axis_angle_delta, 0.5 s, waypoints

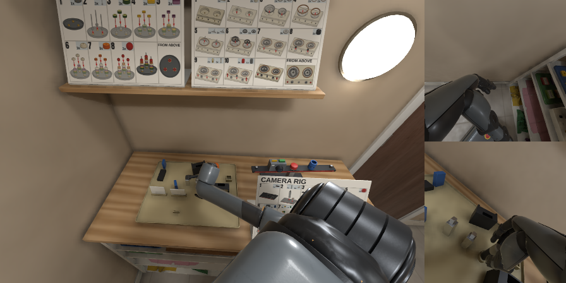R 509 -354 954, 1 -2 -100, 73 -68 3, 28, tips 17 24 124, 25 69 125, 6 69 125, -13 40 67. L 245 303 725, 26 -76 -60, -49 -64 59, 96, tips 17 13 122, 29 -106 123, 6 -107 125, -18 -107 121. Base. Head -40 42. Camera 114 -54 1656, 57 -48 -67, -64 -77 0

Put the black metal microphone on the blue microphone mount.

right position: 0.0 0.0 0.0; gripper: 1.1; thumb: 0.0 0.8 0.0; index: -0.1 -1.1 0.0; middle: 0.0 -0.9 0.0; ring: 0.0 0.0 0.0
left position: 0.0 0.0 0.0
base: 0.0 0.0 0.0
